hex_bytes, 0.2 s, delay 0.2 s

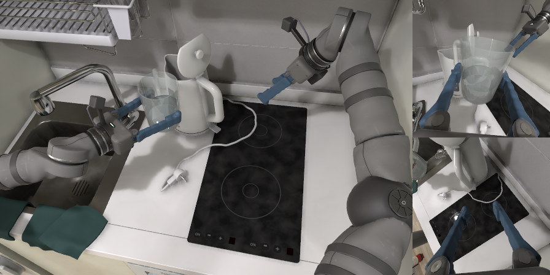R 119 606 607, -47 84 27, 61 9 79, 58. L -161 588 552, 71 18 68, 69 3 -72, 89. Camera 849, -7 79 61, 100 9 0

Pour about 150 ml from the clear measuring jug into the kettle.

80080080080080080088E80371285F9AA64D84D5EF
